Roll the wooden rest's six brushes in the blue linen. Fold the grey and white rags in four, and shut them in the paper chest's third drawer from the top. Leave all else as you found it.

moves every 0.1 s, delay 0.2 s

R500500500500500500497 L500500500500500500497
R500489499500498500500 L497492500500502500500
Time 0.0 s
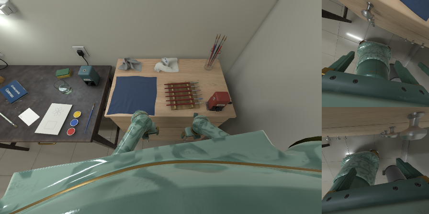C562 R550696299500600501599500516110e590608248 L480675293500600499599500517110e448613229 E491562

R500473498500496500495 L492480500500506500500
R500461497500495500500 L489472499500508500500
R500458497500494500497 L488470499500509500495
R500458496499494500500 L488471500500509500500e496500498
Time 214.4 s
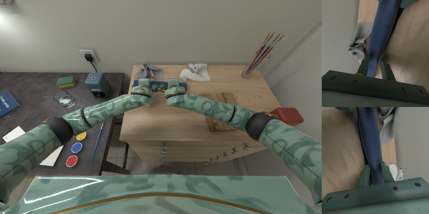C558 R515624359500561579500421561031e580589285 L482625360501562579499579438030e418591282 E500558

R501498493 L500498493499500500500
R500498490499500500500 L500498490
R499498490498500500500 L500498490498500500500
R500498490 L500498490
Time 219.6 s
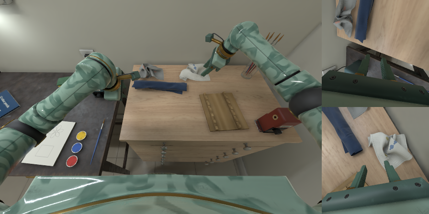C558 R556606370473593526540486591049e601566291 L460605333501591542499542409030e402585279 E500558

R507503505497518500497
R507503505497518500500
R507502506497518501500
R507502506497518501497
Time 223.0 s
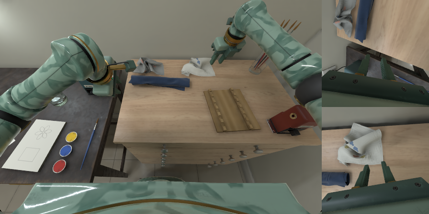C558 R567595372496597524599500517034e599557294 L460590326501591542499542409030e398572284 E500558

hold
hold
R500506501499493500500 L500500500
R500511502499487500500
R499513503498484500500
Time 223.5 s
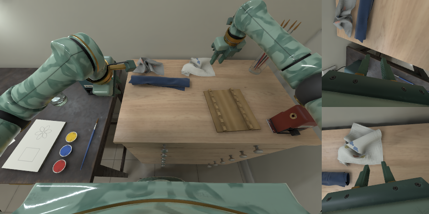C558 R567596373496597524598500518034e598557294 L460590326501591542499542409030e398572285 E500558

R499513503498483499500
R500513503499483499500
R500513502499483499503
R500512502499483499500
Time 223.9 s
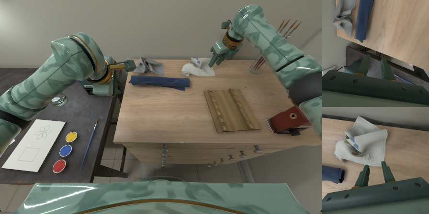C558 R567601374492598520593500537034e596559295 L460590326501591542499542409030e398572284 E500558

R500512503498484499500
R499513503498484499500
R500512503499484499500
R500510501500490500500
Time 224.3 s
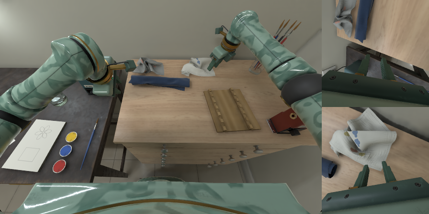C558 R567607375489598514579500561037e590560297 L460590326501591542499542409030e398572285 E500558

R500508500
R500507500
R500507500
R500507499
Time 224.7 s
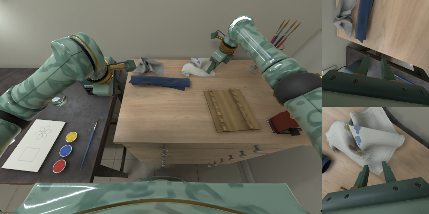C558 R567611376487598512571501570037e589561298 L460590326501591542499542409030e398572285 E500558

R500506499
R501504499
R500501500500500500497
hold
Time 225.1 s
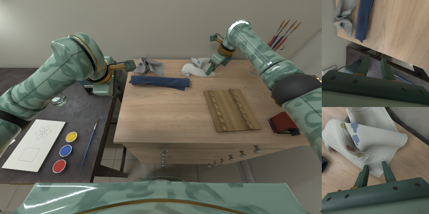C558 R567614376487598512571501570037e588562298 L460590326501591542499542409030e398572285 E500558

hold
R500501499
hold
hold
R500502499500500500503
R500503499
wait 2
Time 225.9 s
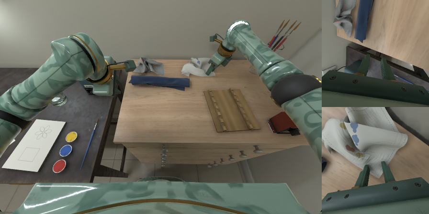C558 R567614376487598513571500570034e588562298 L460590326501591542499542409030e398572285 E500558

hold
hold
hold
R500503499499500500497
hold
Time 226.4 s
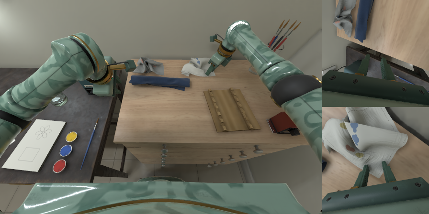C558 R567614376487598513571500570036e588562298 L460590326501591542499542409030e398572285 E500558

hold
R500503499500500500497
hold
hold
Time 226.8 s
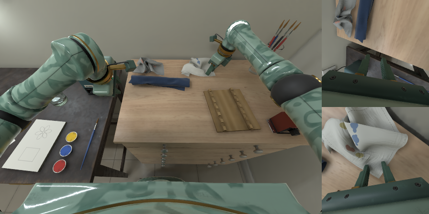C558 R567614376488598512571500570031e588562298 L460590326501591542499542409030e398572285 E500558

R500503499499500501496
hold
hold
hold
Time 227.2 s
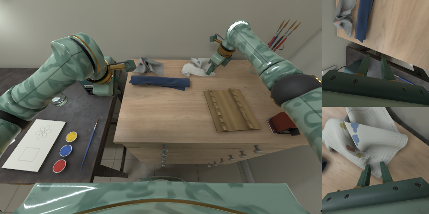C558 R567614376487598512571500570027e588562298 L460590326501591542499542409030e398572285 E500558

R500503499500500500495
hold
hold
hold
R500503499499501500495
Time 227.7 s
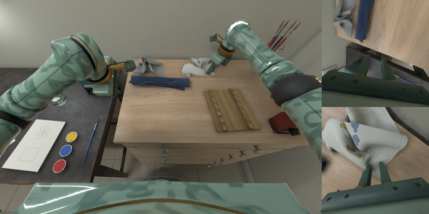C558 R567614376488598513571500571022e588562298 L460590326501591542499542409030e398572285 E500558

hold
R500503499500500500500
hold
R500503499500500500496
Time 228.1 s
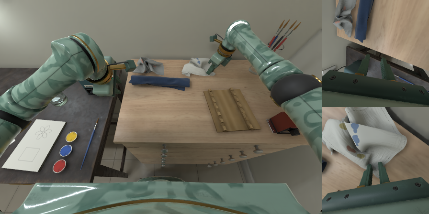C558 R567614376488598512571500570018e588562298 L460590326501591542499542409030e398572285 E500558

hold
R500503499499500501497
hold
R500503499500500500497
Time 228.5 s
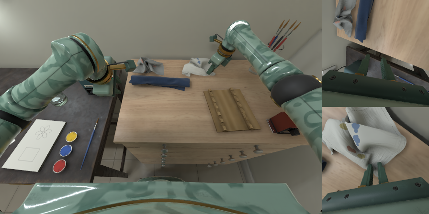C558 R567614376488598513571500570011e588562298 L460590326501591542499542409030e398572285 E500558

hold
R500503499500500500503
hold
R500503499499500500497
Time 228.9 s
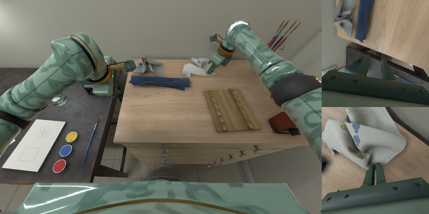C558 R567614376488598513571500570007e588562298 L460590326501591542499542409030e398572285 E500558

hold
hold
R501503500500501500504
R501503500500501500497
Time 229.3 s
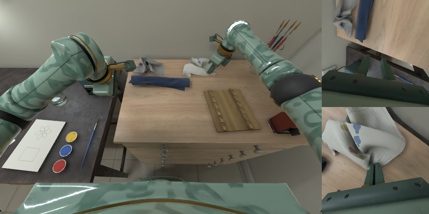C558 R567614376488598512571500571003e588562298 L460590326501591542499542409030e398572285 E500558

R500503499
hold
hold
hold
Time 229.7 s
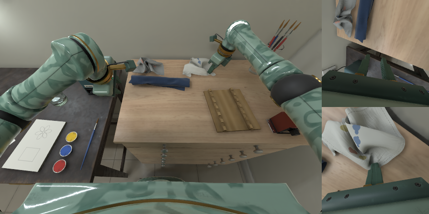C558 R567614376488598513571500570000e588562298 L460590326501591542499542409030e398572285 E500558

hold
R500502499
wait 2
R500497499500501501500
R499492499501503501500
R499488500501504501500
R499487499501504501500
R499487500501504501500
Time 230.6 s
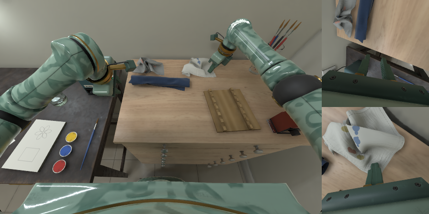C558 R567612376487598514573500568000e589562297 L460590326501591542499542409030e398572284 E500558

R499489500501504501500
R500493500
R500497499
hold
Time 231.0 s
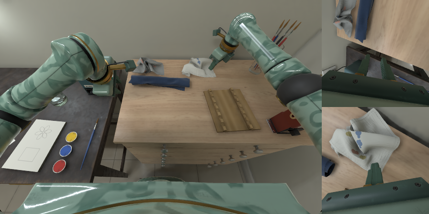C558 R567608376487598516577500564000e591561297 L460590326501591542499542409030e398572285 E500558

hold
R500500498499508500510
R500501496497516499516
R500502495496519499500
R500501495496519499508
